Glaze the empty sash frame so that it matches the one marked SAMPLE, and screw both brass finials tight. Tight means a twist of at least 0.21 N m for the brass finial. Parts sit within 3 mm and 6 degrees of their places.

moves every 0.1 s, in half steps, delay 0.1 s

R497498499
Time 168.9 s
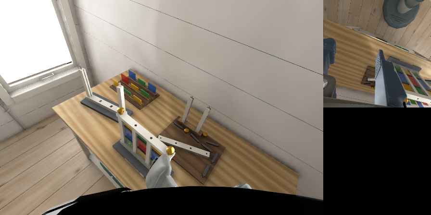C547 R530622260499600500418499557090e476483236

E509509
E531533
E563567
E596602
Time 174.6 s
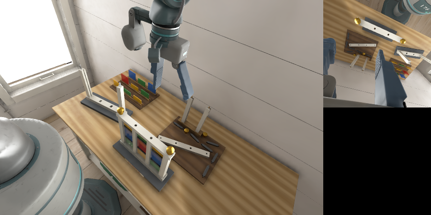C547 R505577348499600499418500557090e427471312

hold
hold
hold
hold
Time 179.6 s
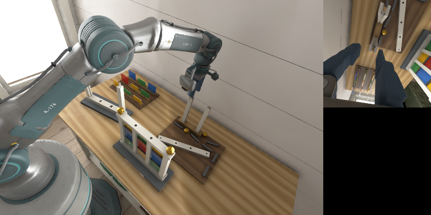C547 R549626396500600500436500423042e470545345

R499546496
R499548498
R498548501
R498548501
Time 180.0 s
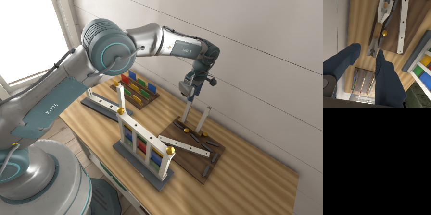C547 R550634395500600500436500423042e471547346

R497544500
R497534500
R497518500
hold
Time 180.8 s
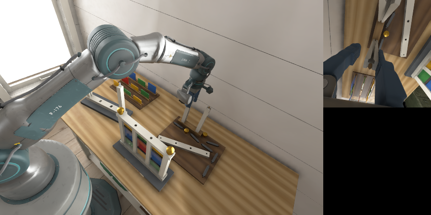C547 R550645396500600500436500423039e473550347

hold
hold
hold
R496476498
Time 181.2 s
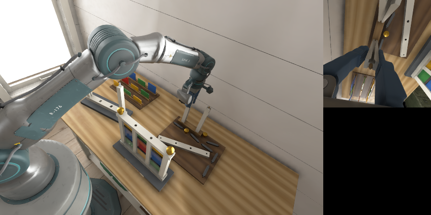C547 R550645396500600500436500423023e473550347

R494452500
R493418501
R487396500
R470384504
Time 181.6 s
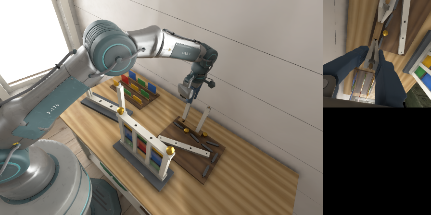C547 R550634396500600500436500423023e471547346

R447392508
R418418517500496500500
R397446521500494500500
R383476524498494501500
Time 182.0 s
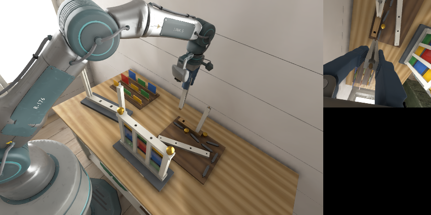C547 R538615398501600500437501422023e462536344

R378496524498494501500
R377510525500492503500
R377512524501494502500
R378514524501494502500
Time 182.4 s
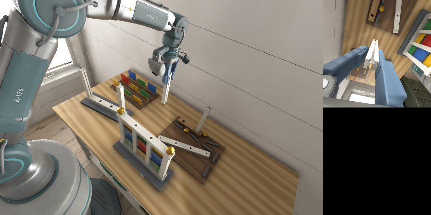C547 R514615403501600500441500419023e447524342

R377514525501494502500
R378514526501494502500
R378514524501494502500
R378512523499494503500
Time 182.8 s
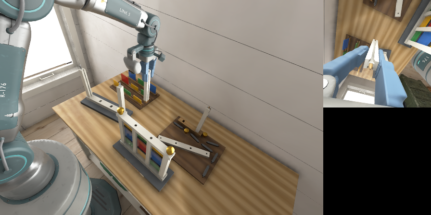C547 R489618409501600500444501417023e434518340

R379512524499494503500
R379514524
R379514523501494502500
R379514522501494502500
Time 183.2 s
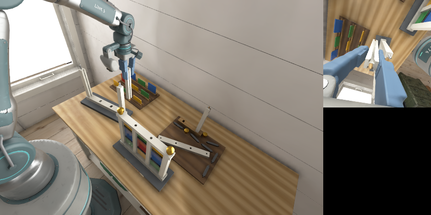C547 R465622413501600500447500415023e423514340

R378514524501494502500
R379514524501494502500
R380514525501494502500
R387520524501494502500
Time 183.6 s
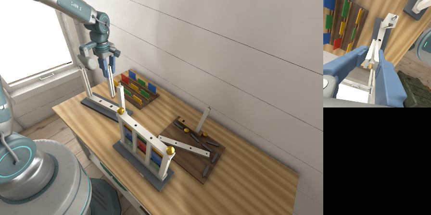C547 R440625419501600500451501413023e414512340

R399528520499494503500
R432534513
R467536506501498502500
R494524501
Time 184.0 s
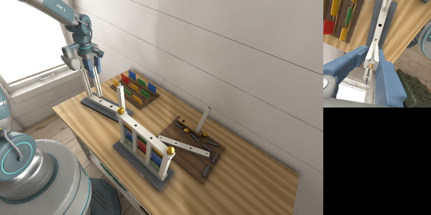C547 R422631422501600499453500412023e408513344

R501508497
hold
hold
hold
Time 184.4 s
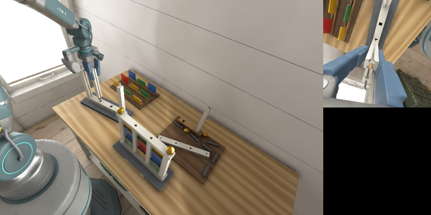C547 R422634422500600500454500411023e408514345

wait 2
R504498498
hold
R503496496
hold
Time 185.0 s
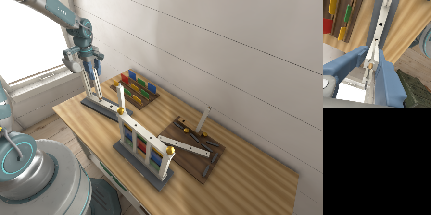C547 R423634422500600500454500411023e409514345

hold
R501498497
R500502496
R500508491
R500512491
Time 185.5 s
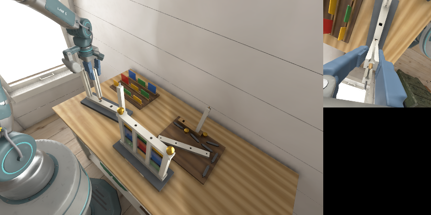C547 R423634422500600500454500411023e409514345

R501512493
R500514496
R500516496
R501518497
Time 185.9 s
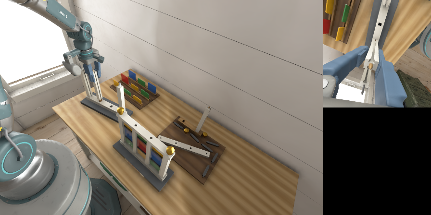C547 R423637421500600500454500411023e409515346

R501520497
R501518497
hold
hold
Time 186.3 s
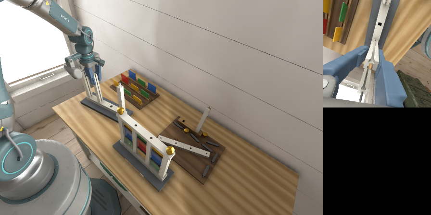C547 R423641421500600500454500411023e409516349

hold
R501498497500500500517
hold
hold
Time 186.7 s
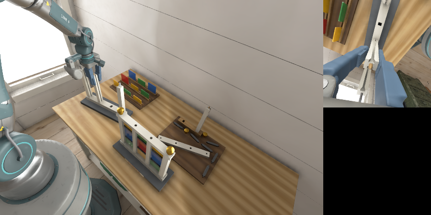C547 R423642421500600500454500411025e409516349

hold
hold
hold
hold
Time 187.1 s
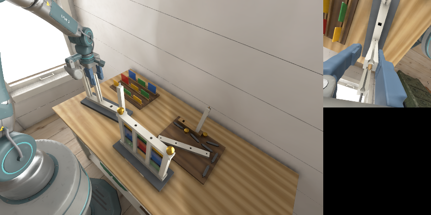C547 R423642421500600500454500411040e409516349

hold
hold
R498480496
R497458495
R498426492
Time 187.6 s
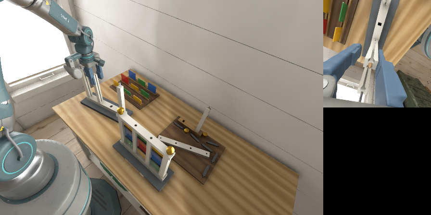C547 R422640421500600500454500411040e409516348

R503402494500500500503
R519388492500500500503
R541396488500502500500
R577432475500504500500
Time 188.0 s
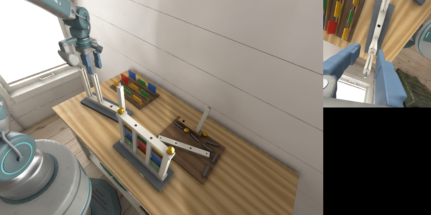C547 R424621420500600500454500411043e408511339

R607474466498506501500
R623500463497506499500
R627508464499506498500
R626510463499506498500
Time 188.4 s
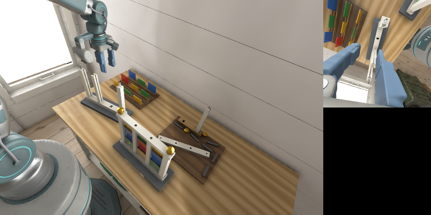C547 R445615414500600500450500413043e413510334

R626510462499506498500
R626510462499506498500
R626510461
R627510461501504497500
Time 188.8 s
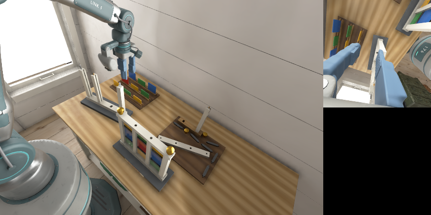C547 R471617407499600500447499415043e422512335

R625512462501506497500
R626512463
R625510464499504498500
R624510463499506498500
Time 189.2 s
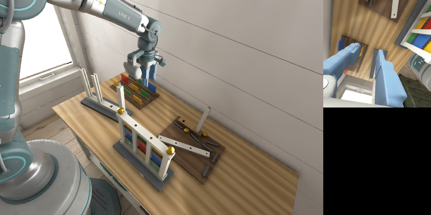C547 R496619400499600500444500417043e433516337

R624510462
R625510462499506496500
R624510464
R622510464500506497500
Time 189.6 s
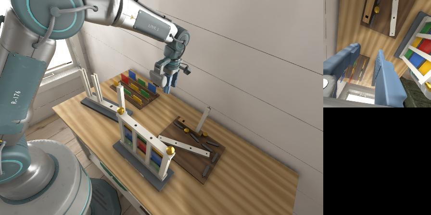C547 R521622393500600500441500419043e448523339

R622510463
R623510464499506498500
R621510464
R617510465500506497500
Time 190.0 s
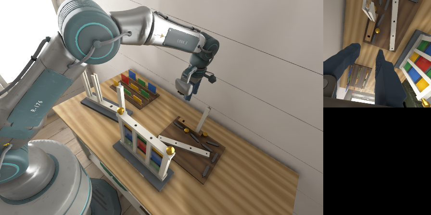C547 R546624386499600500438499421043e464535339

R609508468
R587506474500504497500
R560504482
R529502492
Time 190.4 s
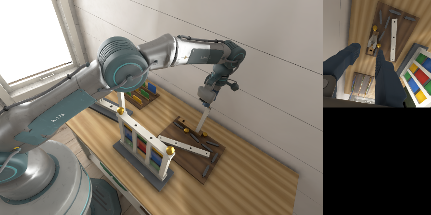C547 R567626380500600500436500423043e480553339

hold
hold
hold
R497498500
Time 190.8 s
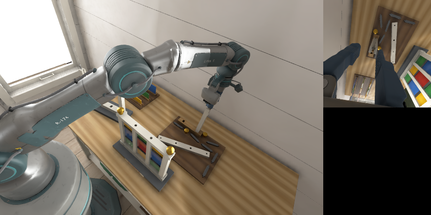C547 R570626379500600500436500423043e483558339

R497500500
R494514499
R492530499500502500500
R493542501
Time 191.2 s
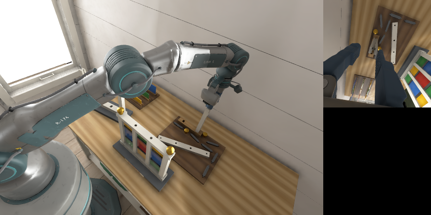C547 R570628379500600500436500423043e483559340

R496546501
R497548500
R497548500
R497542500
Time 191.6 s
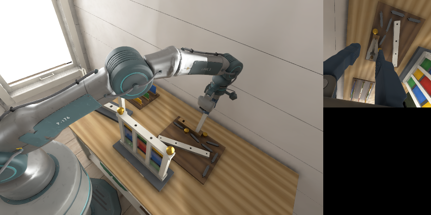C547 R569638380500600500436500423043e483560340

R498534501
R497518500
hold
hold
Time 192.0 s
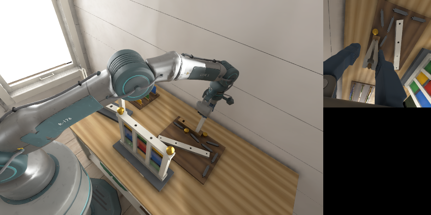C547 R569645380500600500436500423043e484562340

R497496500500500500460
R497498500500500500460
R497498500500500500460
hold
